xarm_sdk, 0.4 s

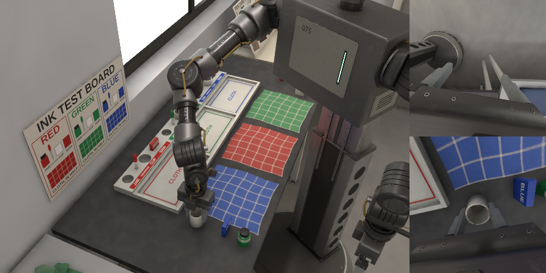R 516 -63 51, 0 0 -100, -50 86 0, 47. L 328 401 222, 0 0 -100, 94 33 0, 110. Base. Camera 955 609 1075, -44 -62 -65, -82 57 0
right.set_servo_cartesian([515.5, -63.0, 51.0, 180.0, 0.1, -149.8])
right.set_gripper_position(364)
left.set_servo_cartesian([328.2, 401.0, 221.8, 180.0, 0.2, 109.4])
left.set_gripper_position(850)
base.move(0.0, 0.0, 0.0)

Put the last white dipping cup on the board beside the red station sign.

right.set_servo_cartesian([505.2, -102.7, 100.0, 179.9, 0.0, -149.8])
right.set_gripper_position(336)
left.set_servo_cartesian([327.9, 400.7, 222.0, 180.0, 0.2, 109.4])
